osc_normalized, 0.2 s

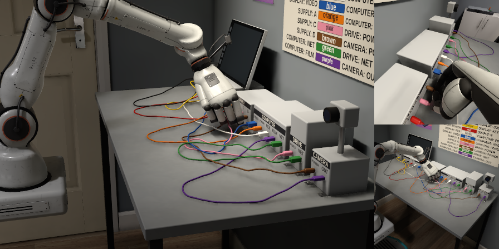R 718 -12 828, 42 22 -88, 5 -97 -22, 0, tips 25 54 155, 26 81 157, 9 61 105, -14 57 94, -30 55 85. Base. Camera 194 -1503 1327, 23 92 -31, 97 -24 -1

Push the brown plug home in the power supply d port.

[0.000, 0.000, 0.000, 0.000, 0.000, 0.000, 1.00, 0.000, 0.013, 0.001, -0.007, 0.011, 0.002, 0.000, 0.000, 0.000, 0.000, 0.000, 0.000, 0.000, 0.000, 0.000, 0.000, 0.000, 0.000]
